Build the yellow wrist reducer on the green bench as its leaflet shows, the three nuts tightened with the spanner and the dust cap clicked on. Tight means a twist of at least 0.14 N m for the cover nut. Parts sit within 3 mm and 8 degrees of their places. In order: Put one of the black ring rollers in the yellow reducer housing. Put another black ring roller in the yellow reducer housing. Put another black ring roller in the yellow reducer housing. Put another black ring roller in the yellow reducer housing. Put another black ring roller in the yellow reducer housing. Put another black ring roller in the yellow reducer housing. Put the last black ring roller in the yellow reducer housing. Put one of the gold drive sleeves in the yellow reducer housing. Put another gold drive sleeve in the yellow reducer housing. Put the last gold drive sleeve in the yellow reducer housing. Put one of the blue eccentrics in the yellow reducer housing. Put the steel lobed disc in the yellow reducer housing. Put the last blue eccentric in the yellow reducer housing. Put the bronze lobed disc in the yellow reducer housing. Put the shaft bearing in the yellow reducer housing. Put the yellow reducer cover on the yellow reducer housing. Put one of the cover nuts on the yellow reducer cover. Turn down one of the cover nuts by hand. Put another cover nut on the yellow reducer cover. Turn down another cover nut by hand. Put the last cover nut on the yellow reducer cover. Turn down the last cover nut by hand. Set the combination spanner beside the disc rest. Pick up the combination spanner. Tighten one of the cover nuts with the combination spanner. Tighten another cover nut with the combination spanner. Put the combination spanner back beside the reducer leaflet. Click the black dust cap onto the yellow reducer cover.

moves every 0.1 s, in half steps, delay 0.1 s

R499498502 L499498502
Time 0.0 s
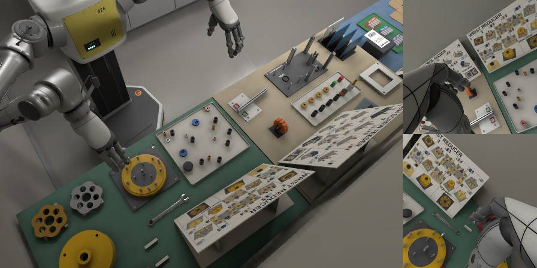C562 R436689337500600500569500427104t509490633i525612635m507613635r489613631e339673348 L518672432500600500431500573104t509510633i525388635m507387635r489387631e527666523

B503501499
B511504496
B523509491
L505504499 B534513487
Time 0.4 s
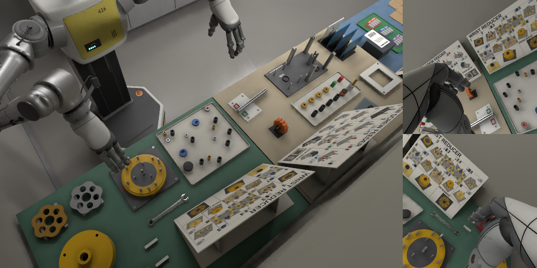C562 R436688336500600500568500427104t509490633i525612635m507613635r489613631e340673347 L520671430500600500432500573104t509510633i525388635m507387635r489387631e529666521

B542515484
B547517482
B549518481
B549518482
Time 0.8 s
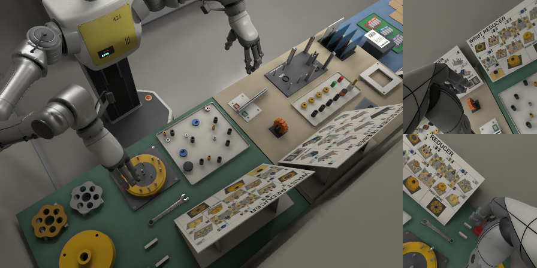C562 R448689322500600500564500423104t509490633i525612635m507613635r489613631e351673339 L536672411500600500436500577104t509510633i525388635m507387635r489387631e550666502

B545516483
B538514485
B529511489
B518507493
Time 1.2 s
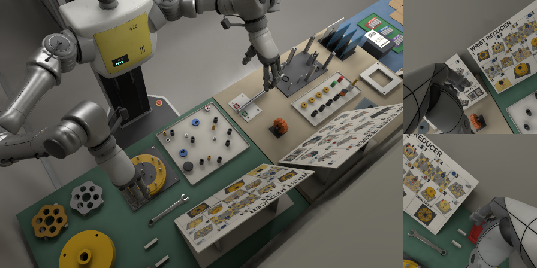C562 R455689312500600500561501421104t509490633i525612635m507613635r489613631e358673333 L547673397500600500439499579104t509510633i525388635m507387635r489387631e563666489

hold
hold
hold
hold
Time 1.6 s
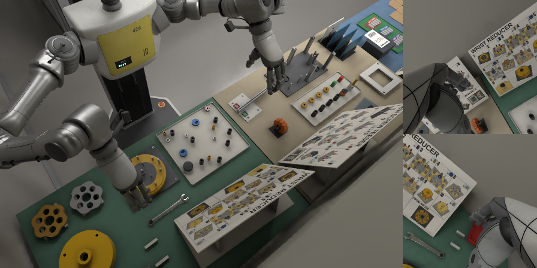C562 R455688310500600500560500420104t509490633i525612635m507613635r489613631e360672332 L548672396500600500440500580104t509510633i525388635m507387635r489387631e567666485

hold
hold
hold
hold
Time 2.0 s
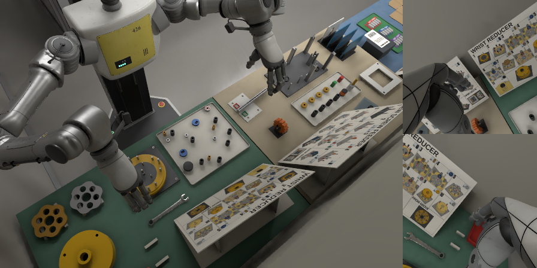C562 R456689310500600500560500420104t509490633i525612635m507613635r489613631e361673332 L549672395500600500440500580104t509510633i525388635m507387635r489387631e567666485

hold
hold
hold
Ri499500500m500497500
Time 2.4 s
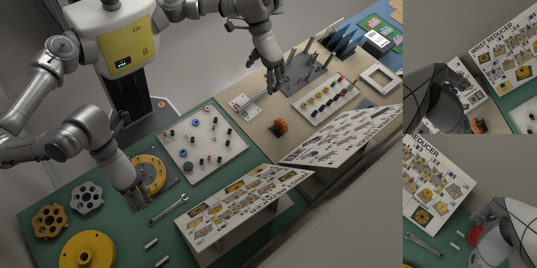C562 R456689310500600500560500420104t509490633i525612635m507613635r489613631e361673332 L549672395500600500440500580104t509510633i525388635m507387635r489387631e567666485

Ri497500500m499479497r499486501
Ri494500500m499449481r499458493
Ri493500499m500442455r500436464
Rm501461452r501450446
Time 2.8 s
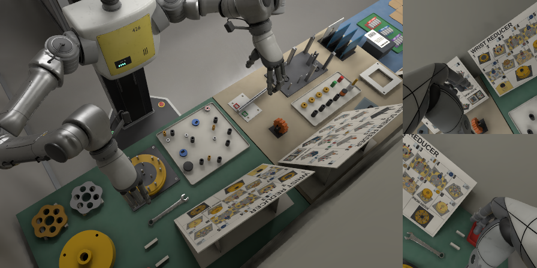C562 R456689310500600500560500420086t509490633i520612635m506572624r488581628e361673332 L549672395500600500440500580104t509510633i525388635m507387635r489387631e567666485

Rm501487468r502476455
Rm501499489
Rm500500496r501499493
Rr500501495
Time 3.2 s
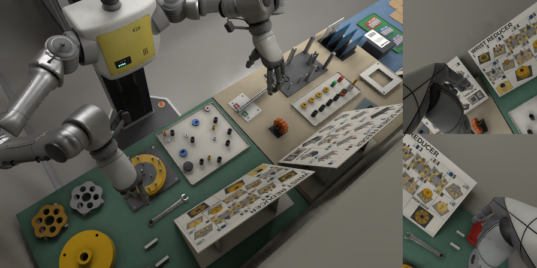C562 R456689310500600500560500420074t509490633i517612634m507548582r489542575e361673332 L549672395500600500440500580104t509510633i525388635m507387635r489387631e567666485

hold
hold
Re499488502
Re488460509
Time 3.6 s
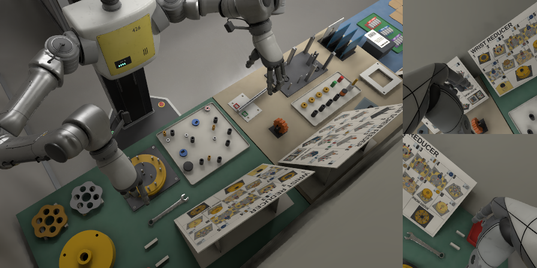C562 R456689310500600500560500420074t509490633i517612634m506547580r489543572e361673332 L549672395500600500440500580104t509510633i525388635m507387635r489387631e567666485

Re480446514
R498496503e483442516
Re488444516
Re489442519
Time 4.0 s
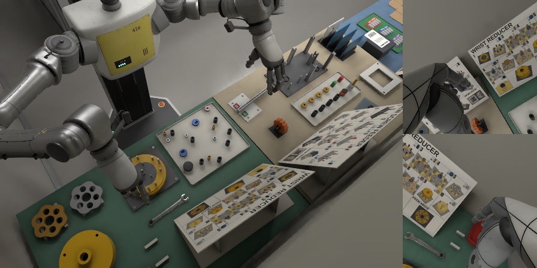C562 R456689310500600500560500420074t509490633i517612634m506547580r489543572e357662334 L549672395500600500440500580104t509510633i525388635m507387635r489387631e567666485

Re491446518
Re496450519
Re498450520
Re500452519
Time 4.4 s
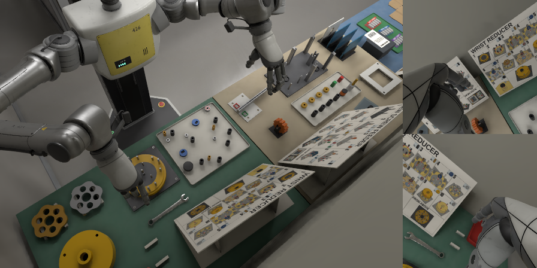C562 R456689310500600500560500420074t509490633i517612634m506547580r489543572e354648339 L549672395500600500440500580104t509510633i525388635m507387635r489387631e567666485

Re502452520
Re504462516
hold
hold
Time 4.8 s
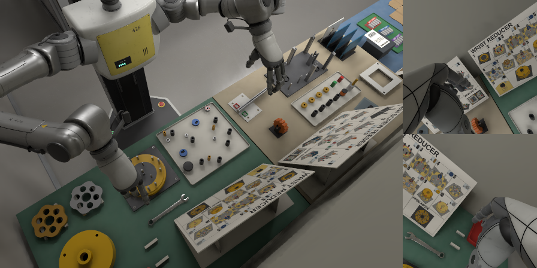C562 R456689310500600500560500420074t509490633i517612634m506547580r489543572e354641343 L549672395500600500440500580104t509510633i525388635m507387635r489387631e567666485

hold
hold
R503498525t500503501i499495502 L510492511e500488516
R509498550500502500500t501506501i500490502 L523488521e499476537
R518494579500504500500t502509500i500487501 L527484528e500482539
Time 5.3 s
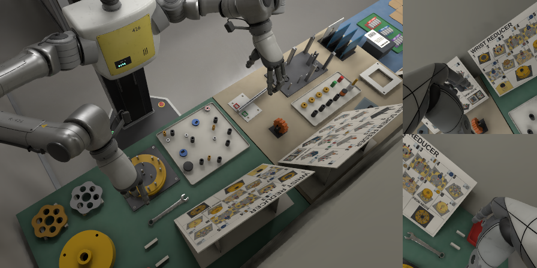C562 R456689311500600500560500420073t509490633i516612634m506547580r489543572e354640343 L549672395500600500440500580104t509510633i525388635m507387635r489387631e567665486

R524494596500504500500t502510500i500489500 L527484528e500492528
R526496604500504500500t502510500i500491500 L529486525
R526496607500504500500t502510500i500491500 L529486522
R525496609t502510500i500490500 L527484521
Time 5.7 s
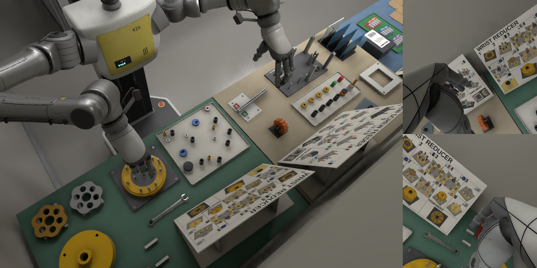C562 R461688332501600500557499418050t511504634i516594636m506547580r489543572e360634345 L556669401500600500440500580104t509510633i525388635m507387635r489387631e567662495

R524496608502504501500t502510500i500490500 L526484523
R524496608502504501500t502510500i500490500e564462513 L525486524
R524498608501504503500t502510500i500490499 L526486523
R524498608499504502500t502508500i500494499 L528484524
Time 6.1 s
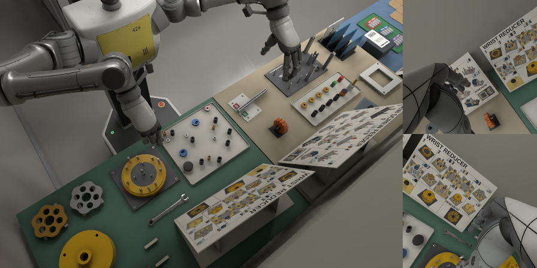C562 R466688352501600500555499417034t513515634i516583636m506547580r489543572e369628346 L561666405500600500440500580104t509510633i525388635m507387635r489387631e567662499

R525498606500504500500t501507500i500495500 L526484523
R525502606502504501500t501507500i500496500 L526486523
R522510602502504501500t500502500e585466533 L526486523
R517532580t500503500 L526484523
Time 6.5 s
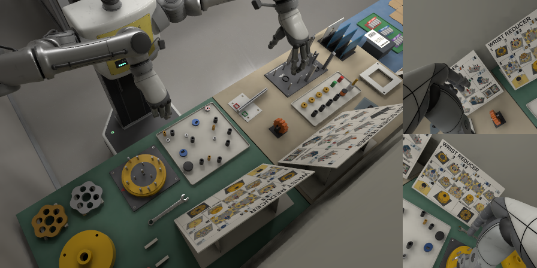C562 R471688374500600499553499415020t514525634i517576635m506547580r489543572e385620351 L567664409500600500440500580104t509510633i525388635m507387635r489387631e566661503

R509554555t501508498i501490498m500500499r500500499 L524484522
R502570527t500500501i499500500m501500500 L523484521
R499576509501500498500t500504499i500497499m501500500 L522484518
R497580501t501517495i502485495m500500498r500500498 L523484521
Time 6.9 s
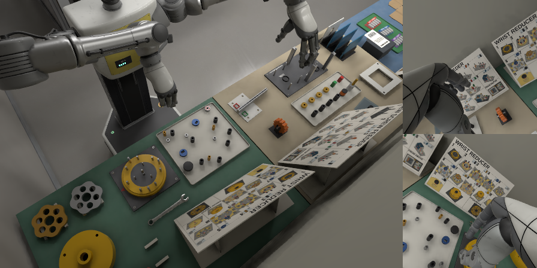C562 R475698387500600499552500414011t515531633i517569634m507547580r489543571e400619355 L574661414500600500440500580104t509510633i525388635m507387635r489387631e566661507

R497580501t500499500i500502501m499500500r500500501e544532489 L523486521
R497580501i499507502r500500501e546534490 L514490515
R496580502e547540489
R496580500e548546487 L497498501
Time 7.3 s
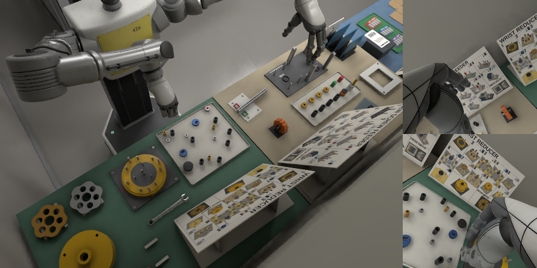C562 R475717387500600500552500414013t515530634i517571635m507547580r489543571e412628352 L579658418500600500440500580104t509510633i525388635m507387635r489387631e565660510

R496580500e547550489
R497580501e548552490
R497578501e546554490
R497568501
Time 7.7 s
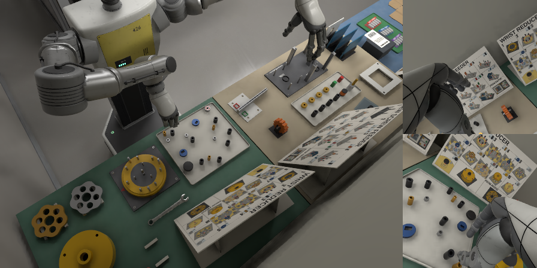C562 R475733387500600500552500414016t515528634i517573635m506547580r489543571e419635351 L579659418500600500440500580104t509510633i525388635m507387635r489387631e565660510

R497554501
R497530501
hold
hold
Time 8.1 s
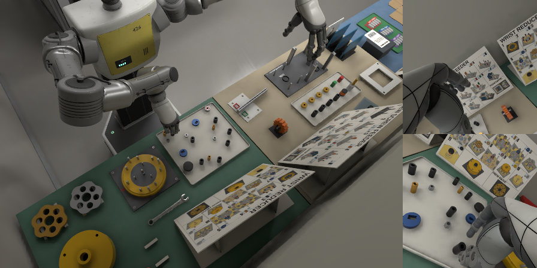C562 R475744387500600500552500414016t515528634i517573635m506547580r489543571e425644349 L579659418500600500440500580104t509510633i525388635m507387635r489387631e565660510

hold
hold
hold
L496496500
R496498500 L493496500
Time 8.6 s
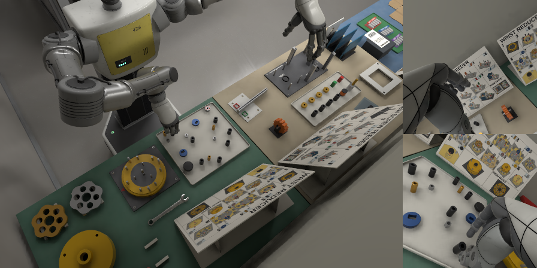C562 R475744387500600500552500414016t515528634i517573635m506547580r489543571e426644349 L579658418500600500440500580104t509510633i525388635m507387635r489387631e565660510

hold
hold
hold
R499512497
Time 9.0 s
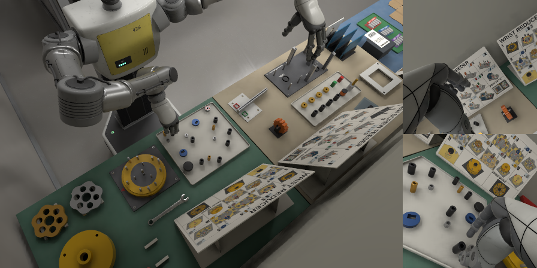C562 R474744387500600500552500414016t515528634i517573635m506547580r489543571e425644349 L578658418500600500440500580104t509510633i525388635m507387635r489387631e565660510

R501528494502502501500
R500536496
R498534499
R496520500
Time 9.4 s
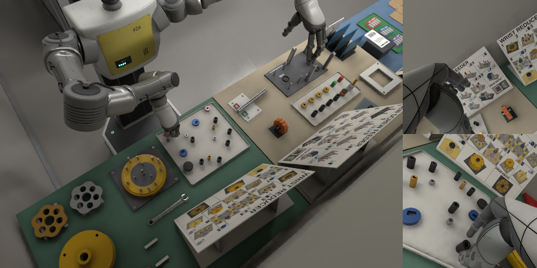C562 R475750386499600501551501414016t515528634i517573635m506547580r489543571e427648348 L578658418500600500440500580104t509510633i525388635m507387635r489387631e565660510

L496496502
hold
Rt500501500i499500500
Rt501504500i500496500
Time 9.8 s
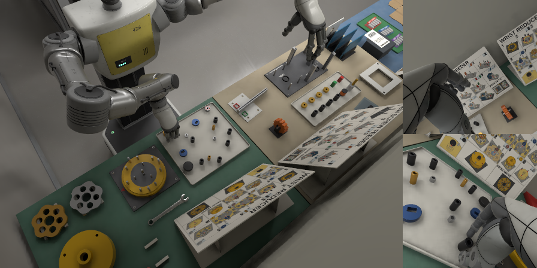C562 R475752386500600500551501414015t515528634i517573635m507547580r489543571e428650348 L578658418500600500440500580104t509510633i525388635m507387635r489387631e565660510

hold
Rt501504500i500496500
Rt501503500i500496500
Rt500503500i500496500
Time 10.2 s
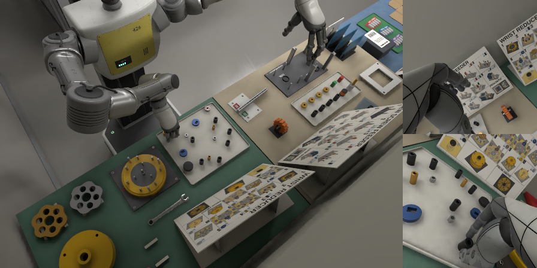C562 R475752386500600500551501414008t516533634i517568635m506547580r489543571e428650348 L578658418500600500440500580104t509510633i525388635m507387635r489387631e565660510

Rt500503500i500496500
Rt500503500i500495500
Ri500497499
Rt500507498i501492497m500500498r500500498
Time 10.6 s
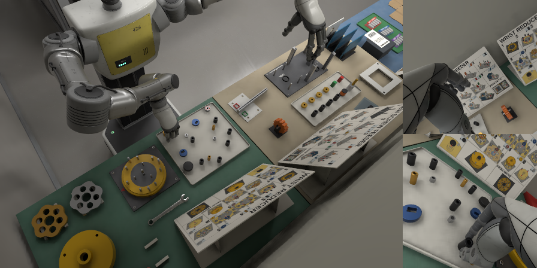C562 R475752386500600500551501414006t516534634i517565636m506547580r489543571e428650348 L578658418500600500440500580104t509510633i525388635m507387635r489387631e565660510

Rt501513496i502488496m500500496r500500497
Rt501514496i502488496r500500497
R497496501t501514496i502487496m500500497r500500497
R497480501t501514496m500500497r500500497
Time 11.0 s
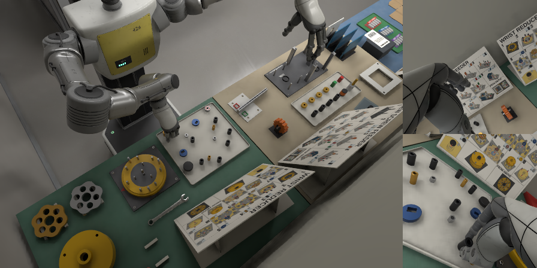C562 R475752386500600500551501414004t516536634i517564635m507547576r489543568e428650348 L578658418500600500440500580104t509510633i525388635m507387635r489387631e565660510

R497458501t501514496m500500497r500500497
R497430498t501514496m500500497r500501497
R491412495500498500500t501514496m500500497r500501497
R480418483500492500500t501513496m500500497r500501497e425438497
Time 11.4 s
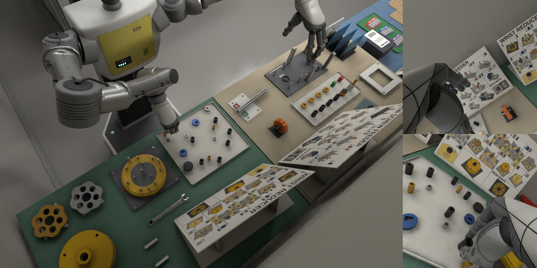C562 R475741386500600500551500414004t516536634i517565635m507548573r489544564e424644349 L578658418500600500440500580104t509510633i525388635m507387635r489387631e565660510

R466438470500484500500t501513495m500500497r500501497
R457462460500474500500t501513495m500500497
R452482455500466500500t501513496m500501497r500501499
R447494449500462500500t500513496i502486495r500501499
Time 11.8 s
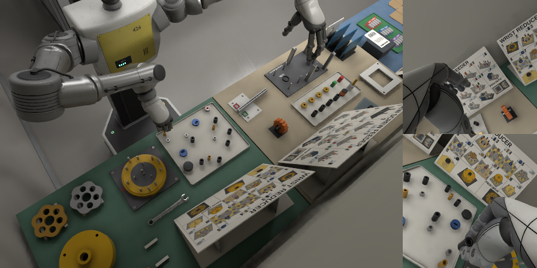C562 R468730379500600500563500422004t516536634i517565635m507548569r489545561e405634346 L578658418500600500440500580104t509510633i525388635m507387635r489387631e565660510

R442498446500462500500t500513496
R440498445501464498500t500513496e350516489
R440498445501464498500t500513496e354516503
R440498445502464501500t500513496
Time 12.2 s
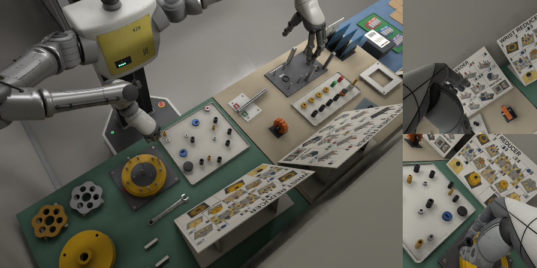C562 R455730366500600500583500445004t516536634i517564635m507549568r489546560e368637341 L578658418500600500440500580104t509510633i525388635m507387635r489387631e565660510

R443500444502464501500t500513496
R450506451500466500500t500513496
R458514461501472498500t500513496
R475528476501484498500t500513496
